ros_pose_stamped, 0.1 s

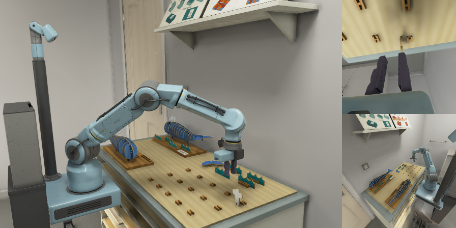R 520 -435 940, -1 0 -100, 100 2 -1, 22. Base. Camera -175 -1197 1362, 48 85 -19, 87 -50 -2
pose: {position: {x: 0.5198, y: -0.4352, z: 0.9401}, orientation: {x: -0.701, y: -0.713, z: 0.004, w: 0.001}}
gripper: {position: 0.0220}
base: {forward: 0.0000, left: 0.0000, turn_left: 0.000}

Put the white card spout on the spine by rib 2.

pose: {position: {x: 0.5287, y: -0.4594, z: 0.9186}, orientation: {x: -0.731, y: -0.682, z: 0.007, w: -0.003}}
base: {forward: 0.0000, left: 0.0002, turn_left: 0.000}
